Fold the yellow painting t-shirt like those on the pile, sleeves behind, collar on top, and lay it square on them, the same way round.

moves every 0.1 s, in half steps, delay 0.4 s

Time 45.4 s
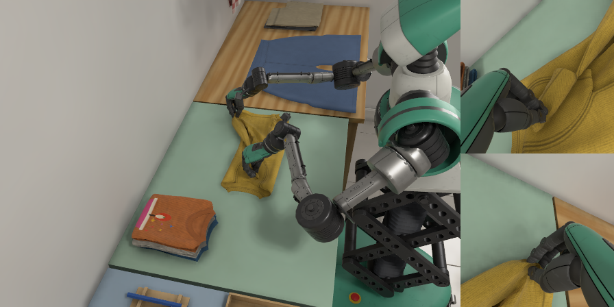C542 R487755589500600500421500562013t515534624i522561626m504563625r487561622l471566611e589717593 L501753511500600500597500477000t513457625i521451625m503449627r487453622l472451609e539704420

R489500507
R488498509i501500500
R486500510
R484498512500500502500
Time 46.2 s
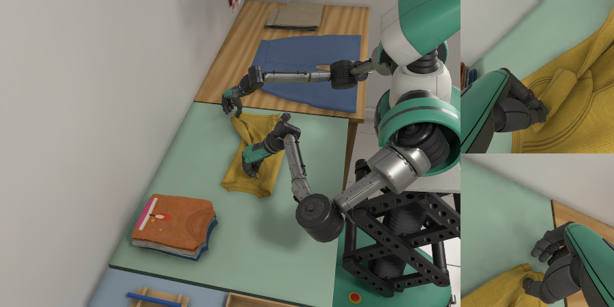C542 R483755592500600500422500562034t515523624i521571626m504571626r487571622l472573609e586716592 L501753511500600500597500477000t513457625i521451625m503449627r487453622l472451609e539704420

R485482508500508500500
R491478506500508500500
R497476503500512500500
R496470501500514500500
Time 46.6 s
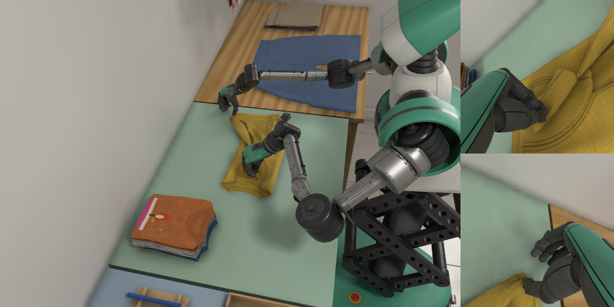C542 R479753595500600499423500564034t515523624i521571626m504571626r487571622l472573609e582714590 L501753511500600500597500477000t513457625i521451625m503449627r487453622l472451609e539704420

R498468499500516500500
R498466500500516500500
R498476500
R500490500500504500500
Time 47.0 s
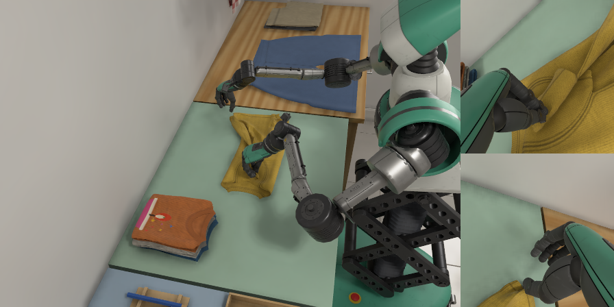C542 R477749596500600499428500570033t515523624i521571626m504571626r487571622l472573609e579712589 L501753511500600500597500477000t513457625i521451625m503449627r487453622l472451609e539704420

hold
hold
hold
R498502492500502500500i500499500m500499500
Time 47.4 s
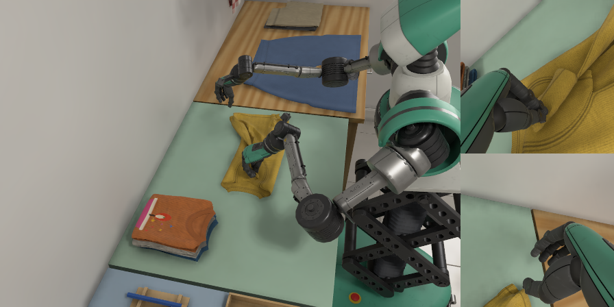C542 R477744596500600499434500575033t515523624i521571626m504571626r487571622l472573609e577711588 L501753511500600500597500477000t513457625i521451625m503449627r487453622l472451609e539704420

R499502486500506500500
R497504480502508500500
R499504478502510500500e491496488
R500508473500512500500e490498486
R502510473500514500500
R506516472500514500500
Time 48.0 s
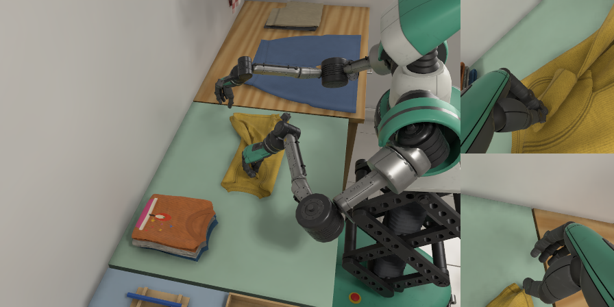C542 R477744594500600499436500577033t515523624i521570626m504570626r487571622l472573609e576711587 L501753511500600500597500477000t513457625i521451625m503449627r487453622l472451609e539704420

R506516474500514500500
R509518479500512500500
R512518483500512500500
R513520487500510500500
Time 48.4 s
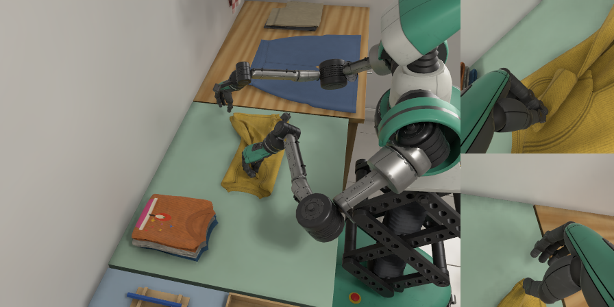C542 R477746589500600500442500582033t515523624i521570626m504570626r487571622l472573609e575711583 L501753511500600500597500477000t513457625i521451625m503449627r487453622l472451609e539704420

R514520490500508500500
R516520496500506498500
R516520496500506498500
R516518498
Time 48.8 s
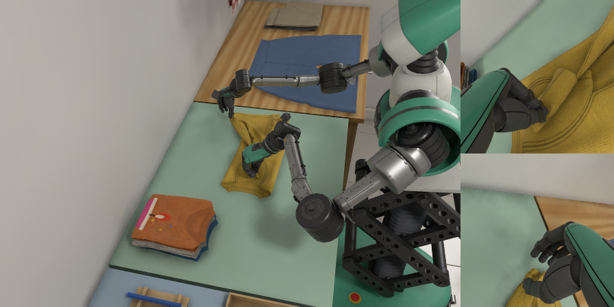C542 R479750585500600500450500587033t515523624i521570626m504570626r487571622l472573609e575714581 L501753511500600500597500477000t513457625i521451625m503449627r487453622l472451609e539704420

R514514497500504500500
hold
R502502500
hold
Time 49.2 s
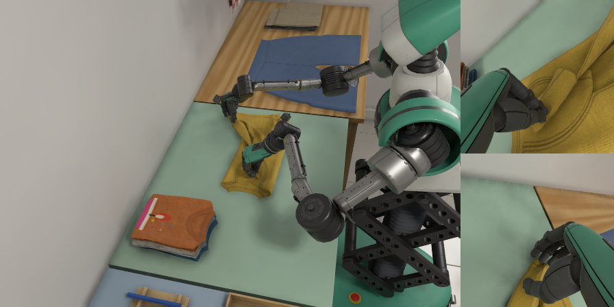C542 R482755583500600500454500589033t515523624i521570626m504570626r487571622l472573609e577716580 L501753511500600500597500477000t513457625i521451625m503449627r487453622l472451609e539704420

hold
hold
R500500500
R500504500
R500506500
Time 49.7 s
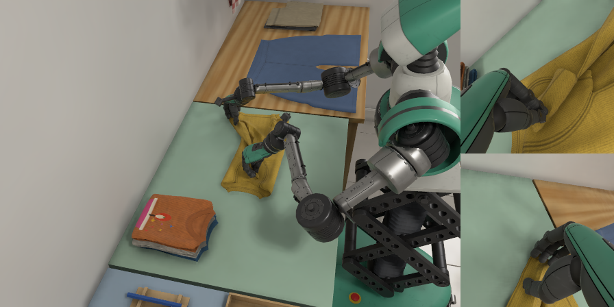C542 R483756583500600500455500589033t515523624i521570626m504570626r487571622l472573609e577716580 L501753511500600500597500477000t513457625i521451625m503449627r487453622l472451609e539704420

R502506500
R500504500
R500504500
R500504500
R502506500
R500506500
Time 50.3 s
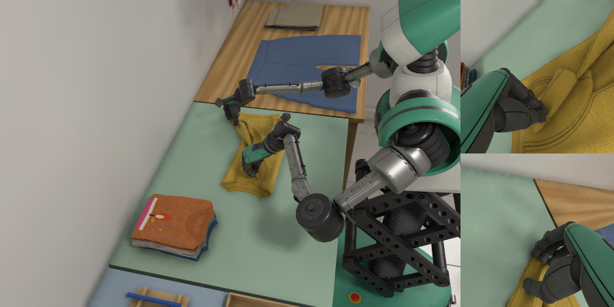C542 R483757583500600500455500589033t515523624i521570626m504570626r487571622l472573609e578717580 L501753511500600500597500477000t513457625i521451625m503449627r487453622l472451609e539704420

hold
hold
Rt500503500i500496500m500497500r500496500l500497500
R501506498t500505500i500494500m500495500r500494500l500495500
